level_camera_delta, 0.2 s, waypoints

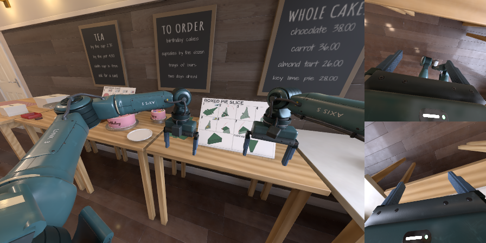R 289 282 349, 0 100 1, -91 -1 42, 110. L -8 294 416, -2 100 0, 92 1 -39, 110. Base. Head 32 23. Camera 431, 0 39 92, 100 0 0

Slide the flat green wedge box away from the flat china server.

L500500500500500500500 B500501500
